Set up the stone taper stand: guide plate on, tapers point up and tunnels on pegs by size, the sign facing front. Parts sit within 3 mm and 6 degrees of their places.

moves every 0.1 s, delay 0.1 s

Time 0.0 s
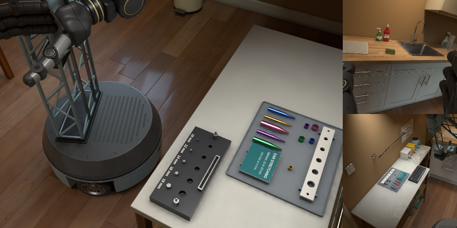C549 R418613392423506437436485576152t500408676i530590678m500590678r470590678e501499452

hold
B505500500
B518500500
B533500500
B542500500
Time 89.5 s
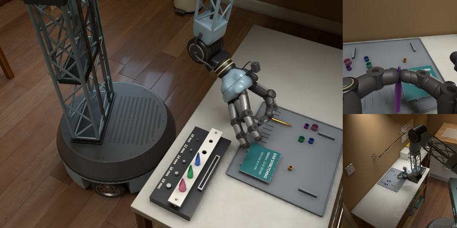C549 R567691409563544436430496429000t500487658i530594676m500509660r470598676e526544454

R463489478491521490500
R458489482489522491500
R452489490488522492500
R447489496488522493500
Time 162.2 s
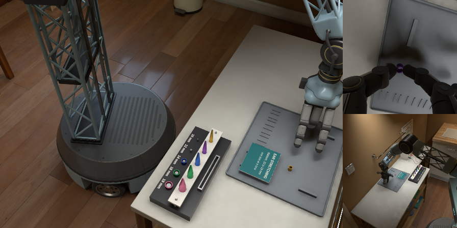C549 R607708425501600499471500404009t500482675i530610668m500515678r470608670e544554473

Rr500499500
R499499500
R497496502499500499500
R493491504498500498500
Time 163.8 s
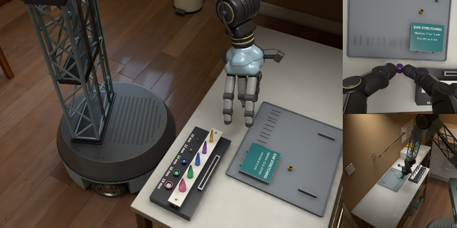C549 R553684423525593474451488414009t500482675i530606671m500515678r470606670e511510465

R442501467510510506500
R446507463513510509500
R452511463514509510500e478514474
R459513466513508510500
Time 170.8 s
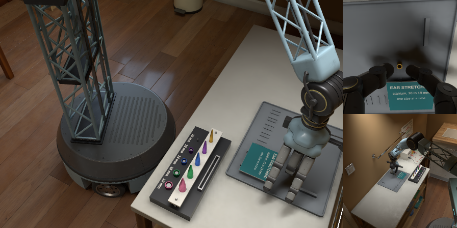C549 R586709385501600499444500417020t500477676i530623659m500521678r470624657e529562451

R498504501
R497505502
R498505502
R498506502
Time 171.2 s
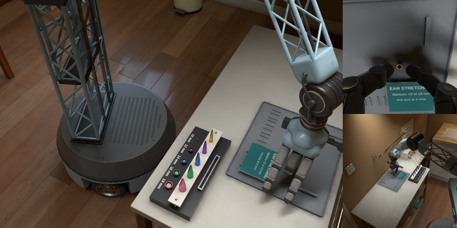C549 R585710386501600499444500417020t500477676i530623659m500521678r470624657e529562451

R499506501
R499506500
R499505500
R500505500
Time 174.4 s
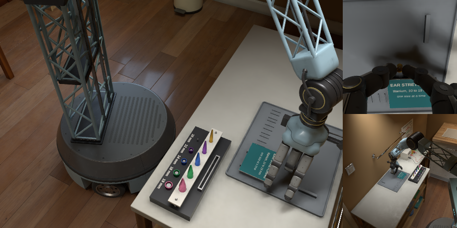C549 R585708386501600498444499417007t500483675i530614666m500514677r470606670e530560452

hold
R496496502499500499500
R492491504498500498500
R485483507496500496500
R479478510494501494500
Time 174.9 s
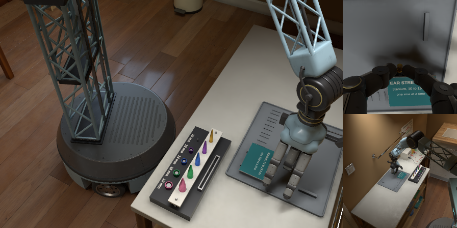C549 R583707387502600497444499417007t500483675i530614666m500514677r470606670e529556452

R471475513492502493500
R465474513491502493500
R460472514490502492500
R457470514489503491500
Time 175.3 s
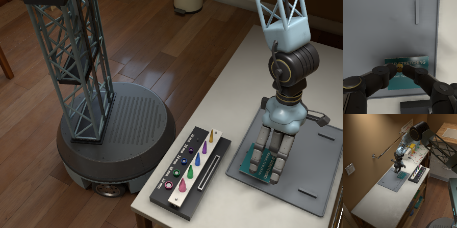C549 R572697391511598486443495418007t500483675i530614666m500514677r470606670e522536455

R453471517490504492500
R446475518494504494500
R441483519500504498500
R440493518507504504500
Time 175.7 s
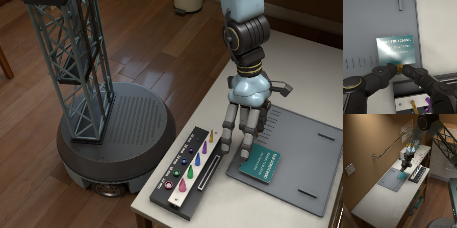C549 R553685398521594472438491422007t500483675i530614666m500514677r470606670e507516456

R445502517513504509500
R451510515516504512500
R457517512516503511500e496510488
R466525509513502509500e501520484
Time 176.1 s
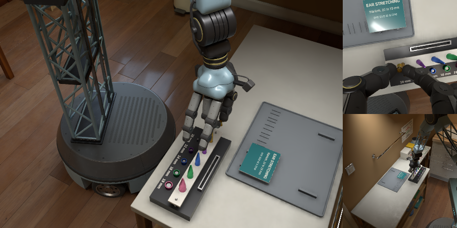C549 R529685405512598484434496425007t500483675i530614666m500514677r470606670e498510454

R477530505509502507500e505525483
R488533504505501505500e509528484
R495529501e509524487
R498521501501500501500e507518492
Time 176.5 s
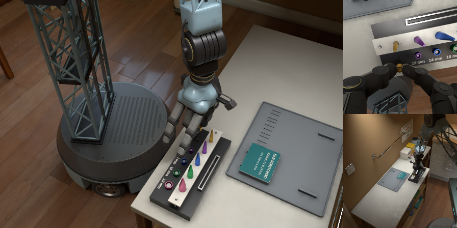C549 R519696408502600497432499427007t500483675i530614666m500514677r470606670e498519447

R500512500e504511495
hold
R500501500
hold
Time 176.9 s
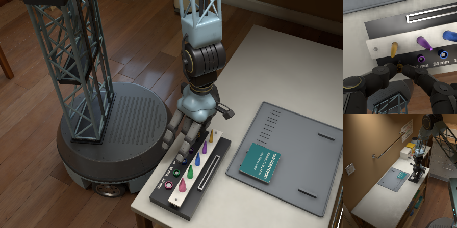C549 R518703408501600498432499427007t500483675i530614666m500514677r470606670e500525444

hold
R500501500
R500503500
R500504500501500500500
R500505500501500499500
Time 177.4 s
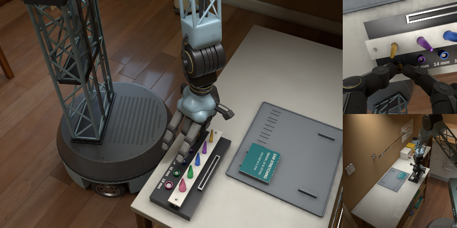C549 R518704408501600498432499427007t500483675i530614666m500514677r470606670e500525444

R500506500501500499500
R500506500
R501505500
R500505500
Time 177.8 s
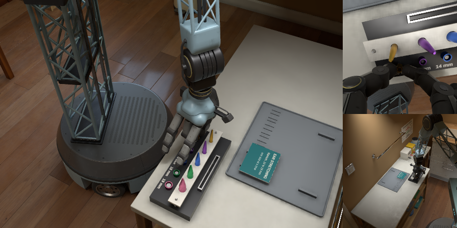C549 R518706408501600500432501427007t500483675i530614666m500514677r470606670e499527442

R500505500
R500505500
R500505500
R500506501
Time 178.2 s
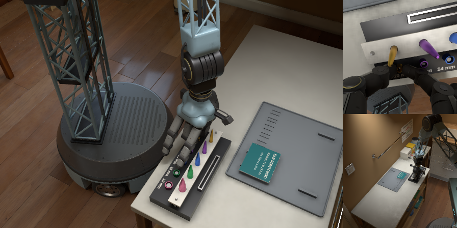C549 R518708408502600500432501427007t500483675i530614666m500514677r470606670e500529441

R500505501t500503499i500499500m500497500r500499501
hold
R500500500
Ri500495503m500497499
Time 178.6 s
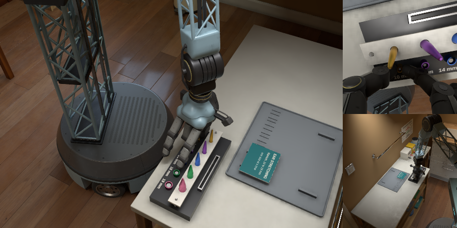C549 R518709408502600499432501427007t500483675i530613666m500513678r470605671e500530441

Rt500503499i500493504
hold
hold
hold
R499500500t500502499m500498499
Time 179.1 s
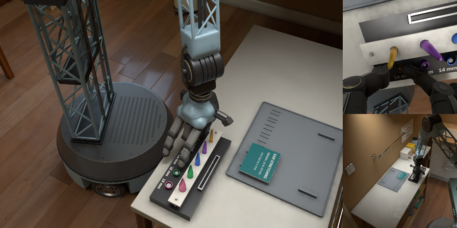C549 R518709408501600499432501427007t500483675i530606670m500514678r470605671e500530441

R499499500t500501500m500499500
Rt500499500i500501500m500501500
R500498500
R500494500t500498500m500501500
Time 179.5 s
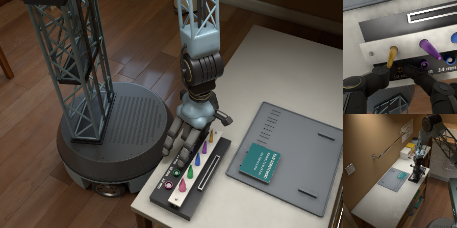C549 R518709408502600500432501427009t500482675i530607670m500515678r470605671e500530441

R500489500m500501500
R500483501t500496500m500504500
R500478500t500492500i500507495m500509500r500509494
R501471499t500489500i500512491m500512500r500514491
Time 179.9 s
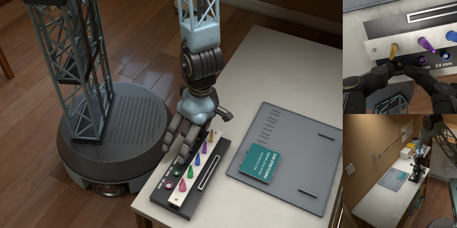C549 R518704408502600499432501427014t500480675i530607670m500517678r470605671e499527442

R503467499499499499500t500487500i500514490m500513500r500514490
R509470497497499497500t500487500i500511492m500513500r500511492
R516476495494498495500t500487500i500506495m500512500r500507494
R523486491490497494500t500487500i500502498m500512500
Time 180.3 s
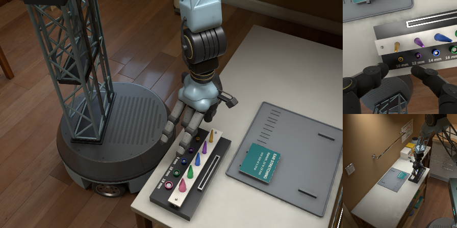C549 R521691407505600496433500426043t500466675i530623659m500532678r470621660e496516448

R529493489488496492500t500487500i500501498m500512500
R534497487486496491500t500487500i500504496m500512500r500501499
R537499485486495492500t500487500m500512500
R542502484488494494500t500487500i500505496m500512500
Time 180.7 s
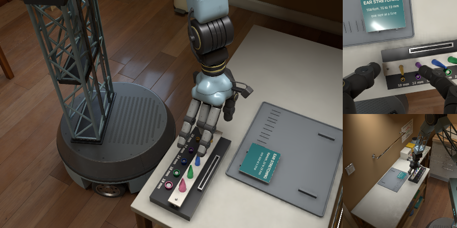C549 R533688402516597480437494423071t500452676i530620661m500546678r470624657e497513450

R545506483492494498500t500487500i500505496m500512500
R545510481499495502500t500487500m500512500
R545514481505495506500t500487500i500501499m500512500
R542516481510495510500t500488500i500501499m500511500
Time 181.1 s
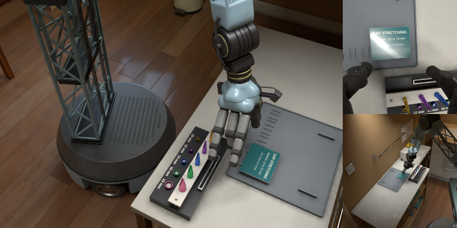C549 R552691394519595475444489418100t500437676i530624658m500561678r470624657e507520453

R539517483512495511500m500508500e529541497
R534517485512496511500
R528518486510496509500
R521522491507497506500
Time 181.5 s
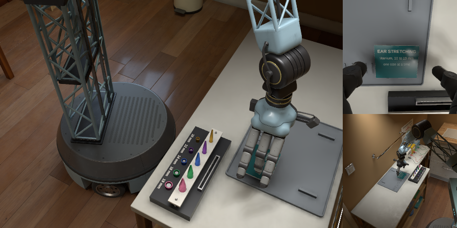C549 R567698388505600492450495413118t500428676i530623658m500570678r470624657e519536452

R511525495504498503500
R504522498
R501515499
R500507500
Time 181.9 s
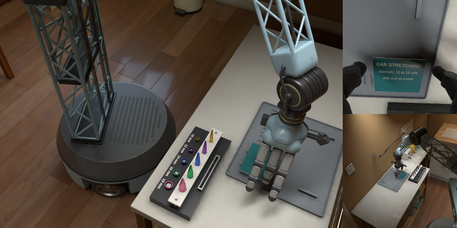C549 R572707386500600498453498412119t500428676i530623658m500570678r470624657e524551449

hold
hold
hold
hold
R499502501500501500500
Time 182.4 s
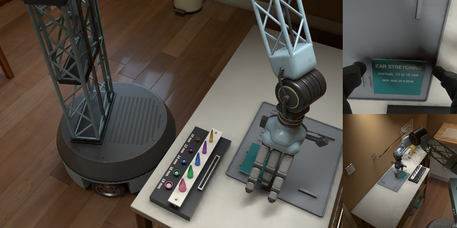C549 R571708386501600497453498412119t500428676i530623658m500570678r470624657e524553449

R499504502
R498505502
R499505501
R499505500
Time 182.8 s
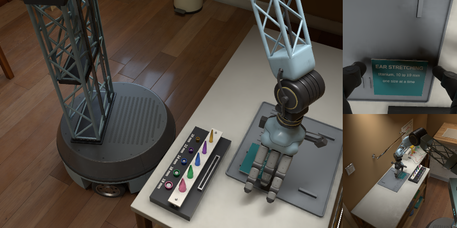C549 R571710387500600498452498412119t500428676i530623658m500570678r470624657e524553449

R500506500
R500505501
R501505503
R501504503
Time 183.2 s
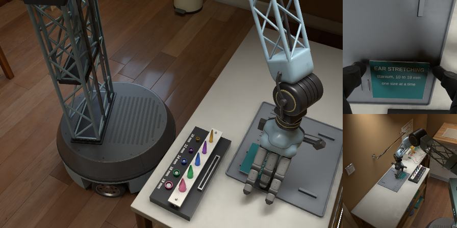C549 R571712387501600497452498412119t500428676i530623658m500570678r470624657e525555448

R501505502
R500505501
R500506501
R500505500
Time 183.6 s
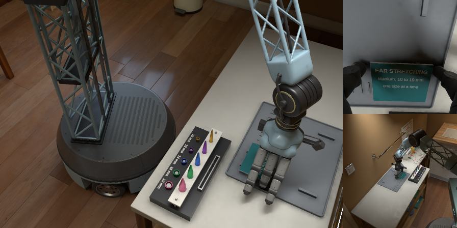C549 R571714387500600498452498412119t500428676i530623658m500570678r470624657e525557448

R500500500
hold
hold
hold
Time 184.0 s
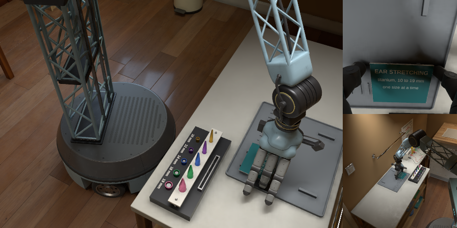C549 R571715387500600497452498412120t500427676i530623658m500570678r470624657e525557448

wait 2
Rt500504500
R499500499t500508500m500496500
Rm500495500
R499500498t500504500
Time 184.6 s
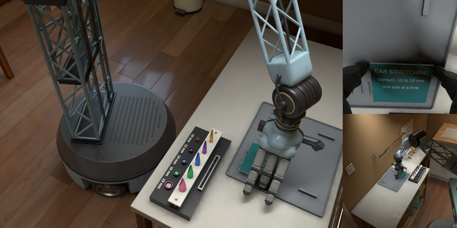C549 R571715387501600498452498412115t500431676i530623658m500569678r470624657e525557448

Rm500495500
R499500499
R499500499t500499501i500500499r500498501
Ri500498501m500498501r500495504
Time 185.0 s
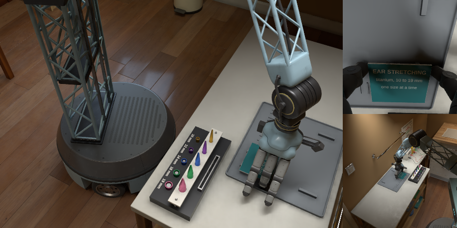C549 R571715387501600498452498412110t500432676i530623658m500565678r470624657e525557448

R500499499t500502500i500498502m500497500r500494505
R500498500t500503500m500497500
R500496500i500502498r500496503
R500493500i500501499r500497502
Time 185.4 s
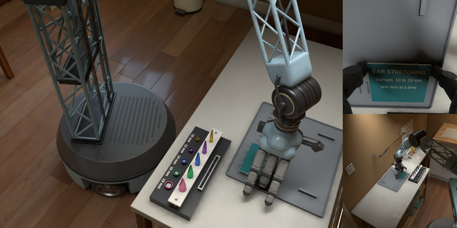C549 R571714387501600498452498412109t500432676i530620662m500564678r470618662e525557448

R499489501r500498502
R498486502501500501500
R496483502502500502500i500502498r500499501
R495482502502500504500
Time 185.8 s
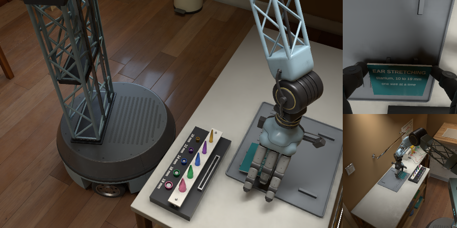C549 R570709387500600498452498412109t500432676i530617663m500565678r470616664e524553449

R494481503503500506500
R493482505504500508500
R492484505505500509500
R490485505506500510500
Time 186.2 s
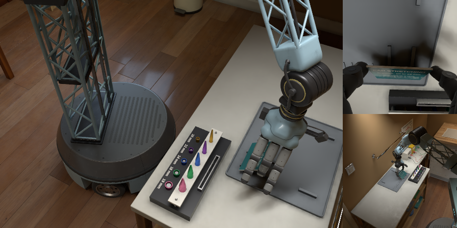C549 R567702389491600503452498412109t500432676i530615665m500565678r470615665e525550451

R489486506506500510500
R487485507505500510500
R486486508505500509500
R487487508504500508500
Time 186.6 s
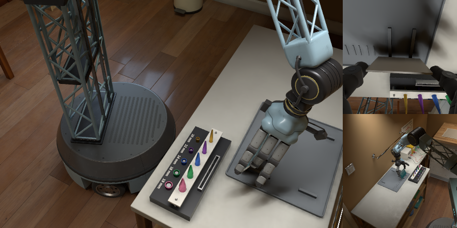C549 R562696391478597510452498412109t500432676i530615665m500565678r470615665e528550453

R488491507503500506500
R491493505503500504500
R495496502502500503500
hold
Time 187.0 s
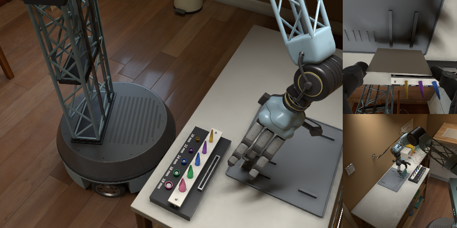C549 R557692394471595514452499412109t500432676i530615665m500565678r470615665e528549454

hold
hold
R498494500
R496488499499500499500
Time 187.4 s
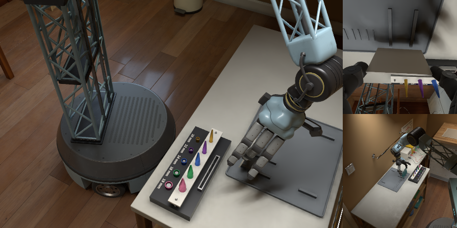C549 R557692394470594515452498412109t500432676i530615665m500565678r470615665e529550454

R490482496498500497500
R481480492497500494500
R470478487496500491500
R461478483495500489500
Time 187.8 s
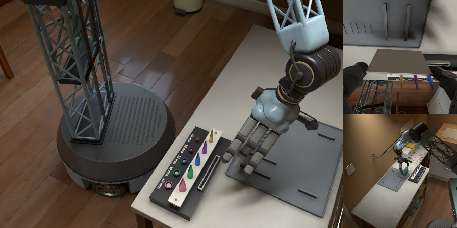C549 R552685391476596511452498412109t500432676i530615665m500565678r470615665e525541455

R456478481494500487500e452454488
R455479480494500487500
R460483482495500488500
R467491486496500490500
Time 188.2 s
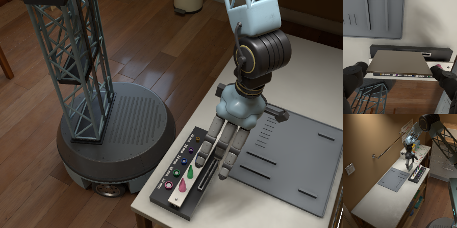C549 R534676383493600503452499412109t500432676i530615665m500565678r470615665e507523450

R476503490497500493500
R484514493497500495500
R492523496
R497525499
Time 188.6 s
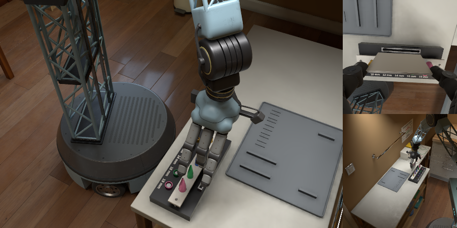C549 R525679379502600498452500412109t500432676i530615665m500565678r470615665e494518445

R499521500500501499500
R500514500
R499507500500500500500
hold
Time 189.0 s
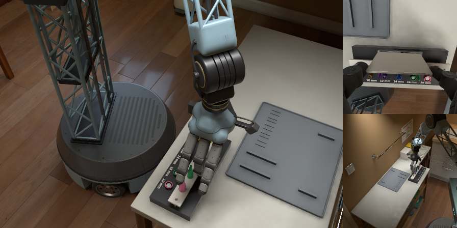C549 R524687379503600499452500412109t500432676i530615665m500565678r470615665e494523441

hold
hold
hold
hold
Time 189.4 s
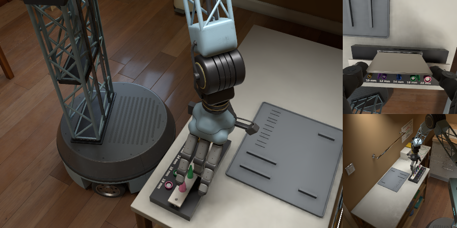C549 R524687379503600499452500412109t500432676i530615665m500565678r470615665e494524441

R500500501499500500500
R499502502
R498503502499499501500
R498504501499499501500
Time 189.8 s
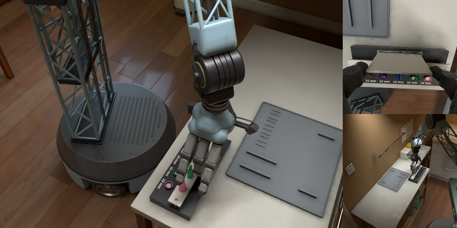C549 R524688379503600498452499412109t500432676i530615665m500565678r470615665e495524442

R499504501
R500505501
R501505500
R501505500
